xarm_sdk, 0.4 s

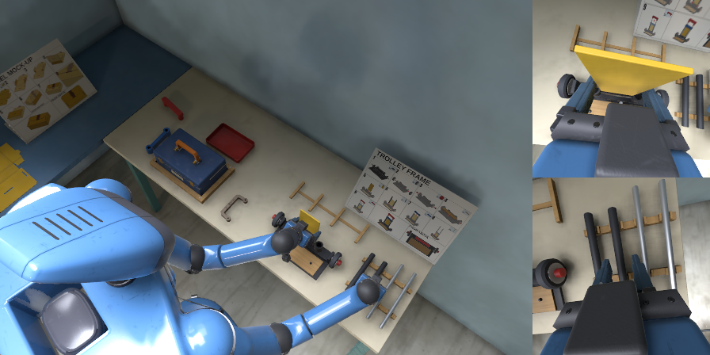R 669 -320 79, 49 10 -87, 20 -98 0, 38. L 608 -24 157, 69 14 -71, 20 -98 0, 84. Base. Camera 84 -435 1593, 33 40 -85, 77 -64 -1
right.set_servo_cartesian([669.0, -319.9, 78.8, 179.9, -29.8, 11.6])
right.set_gripper_position(343)
left.set_servo_cartesian([608.2, -23.9, 157.1, -180.0, -44.8, 11.5])
left.set_gripper_position(759)
base.move(0.0, 0.0, 0.0)

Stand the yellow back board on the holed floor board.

right.set_servo_cartesian([669.2, -319.9, 78.6, 179.9, -29.8, 11.6])
left.set_servo_cartesian([608.9, -23.8, 143.9, -179.9, -45.3, 11.5])
left.set_gripper_position(668)
base.move(-0.2, -0.1, 0.0)
